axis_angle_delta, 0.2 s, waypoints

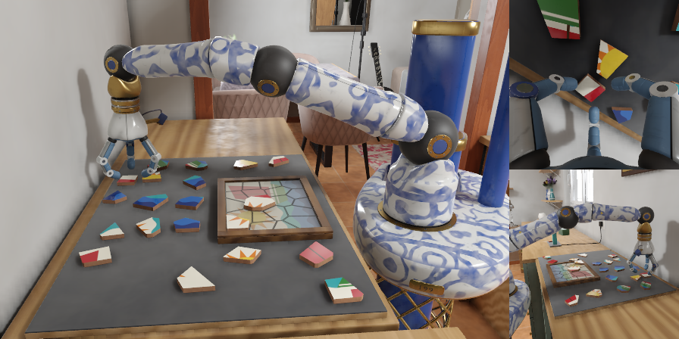R 221 -622 36, 0 -4 -100, 79 61 -2, 55, tips 0 -35 137, 31 18 136, -31 17 136. Base. Camera 941 0 407, -85 -37 -37, -39 92 0

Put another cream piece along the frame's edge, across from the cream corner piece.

position: 0.0 -0.6 -0.3; rotation: -0.70 -0.48 -0.54 0.7; gripper: 5.5; thumb: 0.0 0.0 0.0; index: 0.0 0.0 0.0; middle: 0.1 0.0 0.0
